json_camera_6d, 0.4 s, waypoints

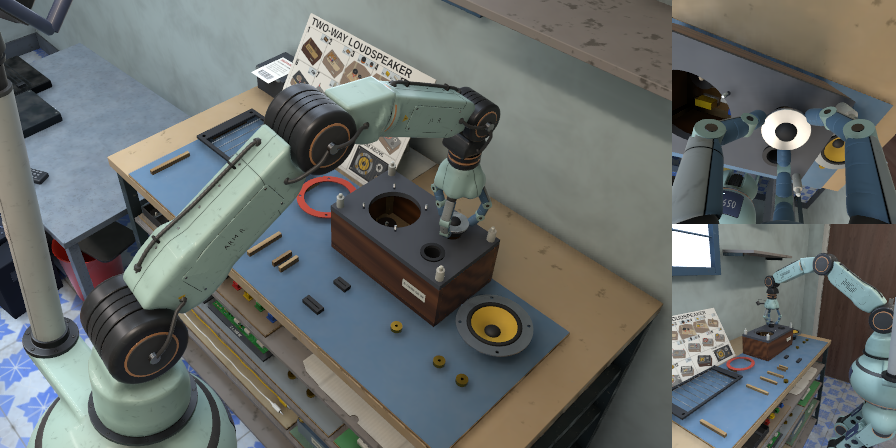R 230 -8 1376, 0 72 70, 54 59 -60, 51, tips 0 -31 146, 30 18 146, -30 17 146. Base. Camera 1115, 0 -72 -70
{"arm": {"position": [0.230, -0.008, 1.376], "rotation": [0.842, -0.373, 0.390, 0.540, 0.588, -0.602], "gripper": 0.051, "thumb": [0.000, -0.031, 0.146], "index": [0.030, 0.018, 0.146], "middle": [-0.030, 0.017, 0.146]}, "base": [0.000, 0.000, 0.000]}

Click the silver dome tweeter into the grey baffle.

{"arm": {"position": [0.229, 0.002, 1.386], "rotation": [0.841, -0.377, 0.388, 0.542, 0.584, -0.605], "gripper": 0.036, "thumb": [0.000, -0.015, 0.140], "index": [0.009, 0.006, 0.138], "middle": [-0.008, 0.006, 0.138]}, "base": [0.000, 0.000, 0.000]}
